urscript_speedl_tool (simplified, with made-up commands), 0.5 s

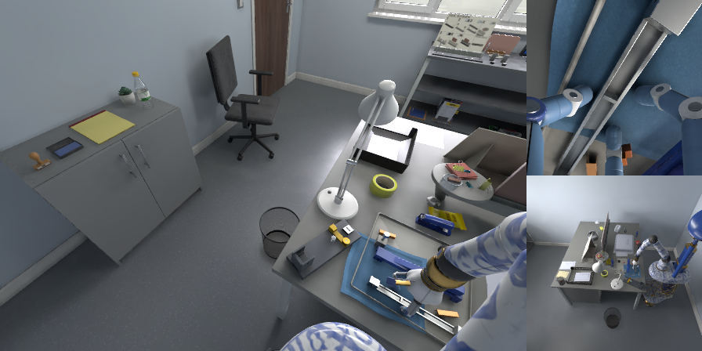R 433 746 206, 0 100 -1, 57 1 82, 48, tips 0 -33 147, 27 15 146, -27 15 146. Base. Head 31 46. Camera 764, 0 72 70, 100 0 0

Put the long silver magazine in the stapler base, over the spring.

speedl(in_tool([0.000, 0.009, -0.002, 0.00, 0.00, 0.00]), a=5)
rq_move(167)
set_thumb([0.000, 0.000, 0.000])
set_index([0.001, 0.002, 0.003])
set_middle([-0.002, 0.001, 0.002])
set_base([0.000, 0.000, 0.000])
set_head([0.00, 0.00])
